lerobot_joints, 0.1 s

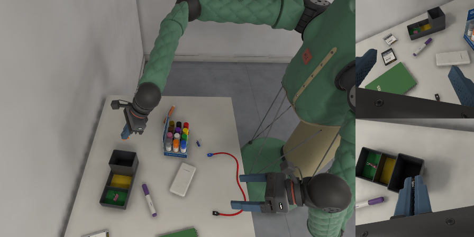R joints 94 10 -99 85 -115 67 65, 897 190 200, 51 13 -85, 28 -96 2, 3. L joints 3 26 39 144 61 -93 145, 537 468 296, 85 -25 -46, -46 -77 -43, 110. Torso joints 603. Base. Camera 727 701 917, -4 -63 -78, -100 6 0
{"right_j1.pos": 93.8, "right_j2.pos": 10.4, "right_j3.pos": -99.4, "right_j4.pos": 84.7, "right_j5.pos": -115.1, "right_j6.pos": 66.8, "right_j7.pos": 65.3, "right_grip.pos": 3, "left_j1.pos": 2.9, "left_j2.pos": 26.5, "left_j3.pos": 39.3, "left_j4.pos": 144.0, "left_j5.pos": 60.8, "left_j6.pos": -93.2, "left_j7.pos": 145.3, "left_grip.pos": 100, "t1.pos": 603.1, "forward.pos": 0.0, "left.pos": 0.0, "turn_left.pos": 0.0}

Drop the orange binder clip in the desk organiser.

{"right_j1.pos": 93.8, "right_j2.pos": 3.9, "right_j3.pos": -99.2, "right_j4.pos": 78.9, "right_j5.pos": -116.2, "right_j6.pos": 71.6, "right_j7.pos": 73.4, "right_grip.pos": 0, "left_j1.pos": 2.9, "left_j2.pos": 26.5, "left_j3.pos": 39.2, "left_j4.pos": 144.0, "left_j5.pos": 60.8, "left_j6.pos": -93.2, "left_j7.pos": 145.3, "left_grip.pos": 100, "t1.pos": 602.9, "forward.pos": 0.1, "left.pos": 0.0, "turn_left.pos": 0.0}
